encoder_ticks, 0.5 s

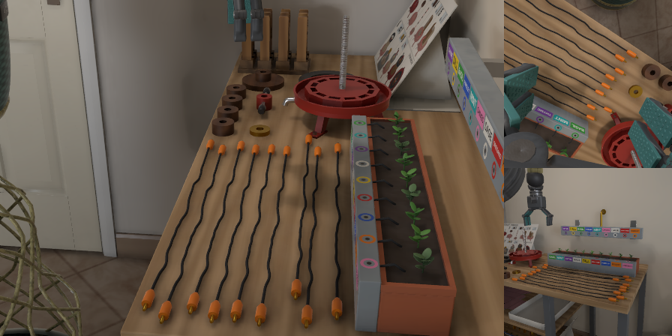R joints 150 -1 22 115 -17 -37 33, 634 -38 295, 0 0 -100, 0 100 0, 112. Torso joints 708. Base. Camera 494 -1295 642, 11 89 -45, 99 -12 0
3751,2040,2295,3360,1855,1625,2423,112,708,0,0,2048

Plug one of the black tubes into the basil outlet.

3669,2066,2330,3272,1764,1584,2248,75,708,0,0,2048
